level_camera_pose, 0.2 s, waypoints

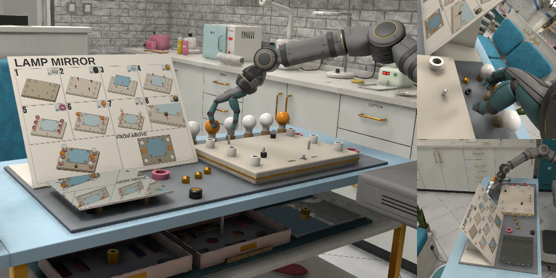R 55 315 1439, -3 99 -12, -95 1 32, 41, tips 13 12 104, 20 66 106, 5 66 105. Base. Camera 1234, 1 24 97, 100 -4 0
R514579610497599488405501532041t500500500i500500500m500500500 B500500500

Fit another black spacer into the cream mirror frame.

R509583609496599487403500525041
